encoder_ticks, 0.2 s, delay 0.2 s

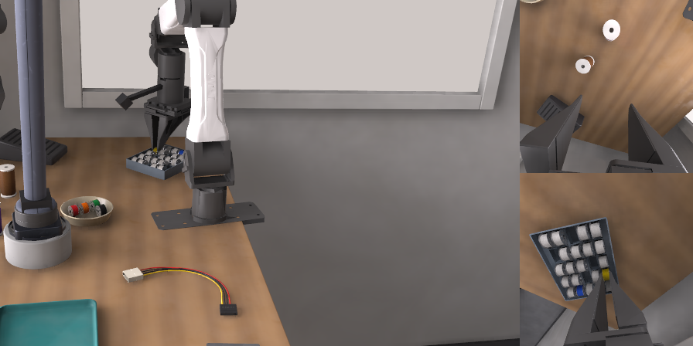R joints -2 11 113 55 90 50, 343 -274 832, 1 0 -100, 78 62 1, 11. L joints 41 9 94 75 90 43, 258 88 921, 2 -1 -100, -3 100 -1, 75. Camera -983 59 1367, 84 -37 -40, -37 -93 7
2029,2174,3335,2674,3069,2617,11,2517,2156,3118,2903,3076,2539,75

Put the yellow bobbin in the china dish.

2046,2132,3305,2745,3069,2601,9,2517,2156,3118,2903,3076,2539,75
